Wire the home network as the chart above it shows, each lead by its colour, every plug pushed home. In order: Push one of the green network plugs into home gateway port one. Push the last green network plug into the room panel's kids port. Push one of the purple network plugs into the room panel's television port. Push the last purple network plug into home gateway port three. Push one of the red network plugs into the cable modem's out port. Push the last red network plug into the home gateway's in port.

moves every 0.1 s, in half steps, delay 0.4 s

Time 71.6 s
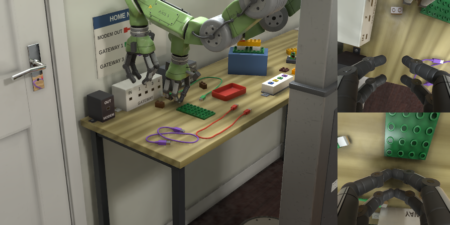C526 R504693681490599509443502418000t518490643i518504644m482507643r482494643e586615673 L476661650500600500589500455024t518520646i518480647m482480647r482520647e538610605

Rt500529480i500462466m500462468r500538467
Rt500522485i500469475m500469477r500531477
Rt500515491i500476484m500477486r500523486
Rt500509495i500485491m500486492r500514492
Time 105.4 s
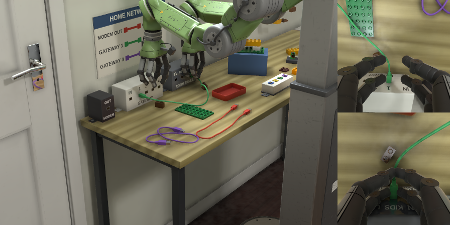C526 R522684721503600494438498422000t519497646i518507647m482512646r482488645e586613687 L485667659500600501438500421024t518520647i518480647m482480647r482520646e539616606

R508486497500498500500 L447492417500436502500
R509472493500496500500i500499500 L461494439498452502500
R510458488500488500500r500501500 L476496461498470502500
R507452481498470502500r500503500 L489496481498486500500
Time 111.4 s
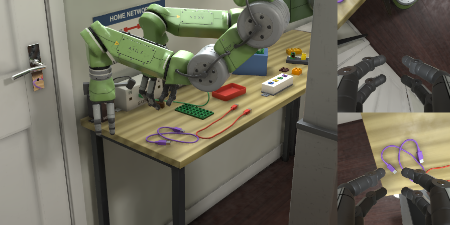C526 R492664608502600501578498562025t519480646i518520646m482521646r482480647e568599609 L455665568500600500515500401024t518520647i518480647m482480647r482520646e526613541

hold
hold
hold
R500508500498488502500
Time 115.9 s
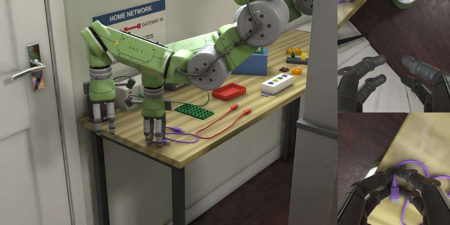C526 R488694603500600500515500599000t518494648i518511648m482516647r482487646e560604607 L455665568500600500515500401024t518520647i518480647m482480647r482520646e526613541

hold
hold
R495492507500510500500
R486486512500522500500
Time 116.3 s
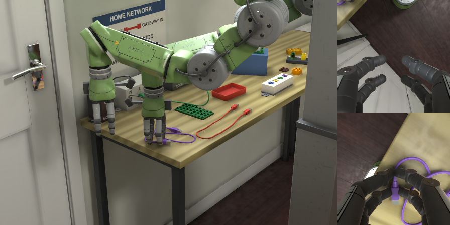C526 R488694603500600500515500599000t518496647i518508647m482514646r482490645e560605607 L455665568500600500515500401024t518520647i518480647m482480647r482520646e526613541

R475482522500536502500
R470484531500548502500
R469490537500556500500
R469492537500558500500
R473494536500558500500
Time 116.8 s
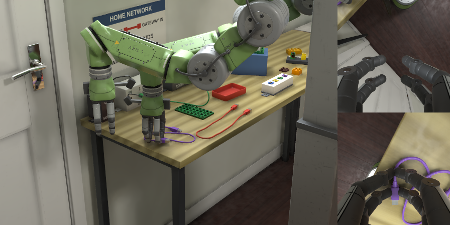C526 R485693604500600500525500597000t518496647i518508647m482514646r482490645e557603608 L455665568500600500515500401024t518520647i518480647m482480647r482520646e526613541

R477496536500558502500
R487498538500558502500
R496498539500558500500
R500496538500558500500
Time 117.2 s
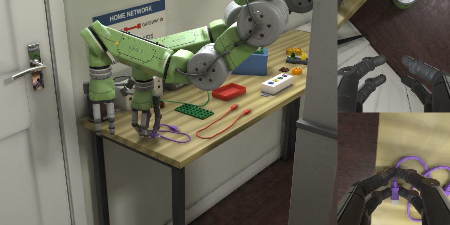C526 R479691612500600500560500580000t518496647i518508647m482514646r482490645e550601611 L455665568500600500515500401024t518520647i518480647m482480647r482520646e526613541

R502498538500558500500
R504498538502558500500
R502498540502558502500
R504498538500558502500
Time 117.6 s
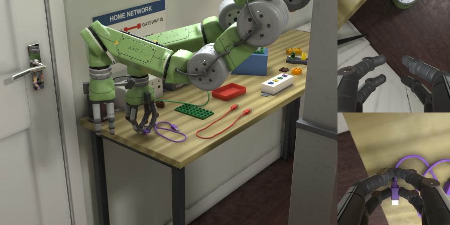C526 R476691620500600500587500549000t518496647i518508647m482514646r482490645e548600614 L455665568500600500515500401024t518520647i518480647m482480647r482520646e526613541

R504498538500558500500
R502498538500558500500
R502498540500558500500
R505498536500556500500
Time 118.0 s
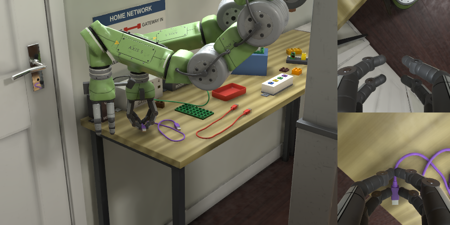C526 R476691628500600500600500510000t518496647i518508647m482514646r482490645e548601618 L455665568500600500515500401024t518520647i518480647m482480647r482520646e526613541

R511498533502554500500
R521498529502554500500 L504498501
R528498528500556500500 L509500507
R532496528500558500500 L526502524
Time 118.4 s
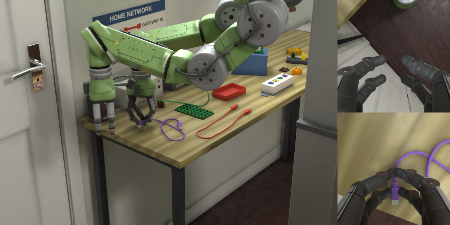C526 R476691636500600500595500469000t518496647i518508646m482514646r482490645e547600622 L455665568500600500515500401024t518520647i518480647m482480647r482520646e526613541

R534498527500556500500e527514508 L541506546500498500500
R534498527500556500500e527510508 L553508571500496500500e510500502
R534498527500558500500 L559510586500494500500
R532500528500558500500 L566512589
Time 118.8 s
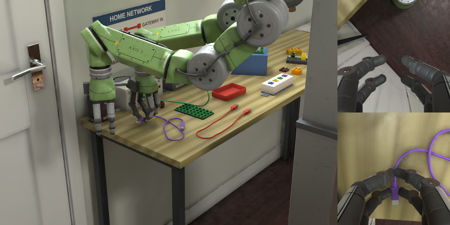C526 R480691642500600500576500435000t518496647i518507646m482514646r482490645e552604623 L455666569500600500515500401024t518520647i518480647m482480647r482520646e527613541

R532500528500558500500 L571512580502496500500
R534498527500558500500 L579512569502496500500
R538496525502558500500 L590512559502494500500
R544498522500558500500 L596510559
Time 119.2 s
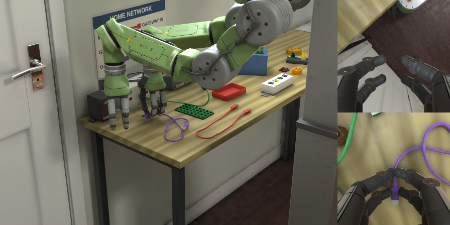C526 R486690647500600500543500410000t518496647i518507646m482514646r482490645e558606625 L466668584500600499517499402024t518520647i518480647m482480647r482520646e531613542

R548498521500556500500 L596510559502496500500
R554498520500556500500 L583510556502496500500
R555500518500558500500 L566510549
R557500516500558500500 L539506531
